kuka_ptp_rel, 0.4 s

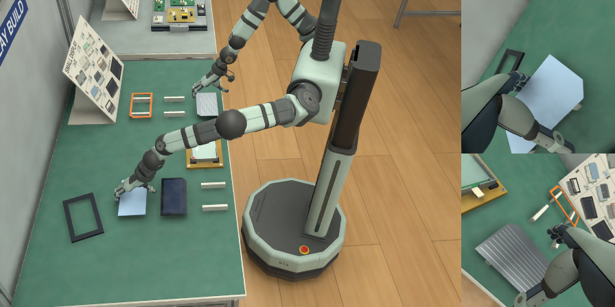R joints 141 -8 27 115 11 2 -2, 462 -19 876, -14 -6 -99, 91 38 -15, 81, tips 13 -31 89, 17 109 90, 3 111 91, -11 111 88. L joints 121 53 19 71 28 -11 -43, 548 524 822, -13 -5 -99, -92 -36 14, 81, tips 17 18 100, 18 -106 93, 3 -107 94, -10 -107 91. Torso joints 671. Base. Camera 17 1337 2004, 17 -67 -72, -96 -29 4

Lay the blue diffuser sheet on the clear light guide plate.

L: GRIP(72.2)
L: SET_thumb({thumb_x -7.3, thumb_y -26.4, thumb_z 4.4})
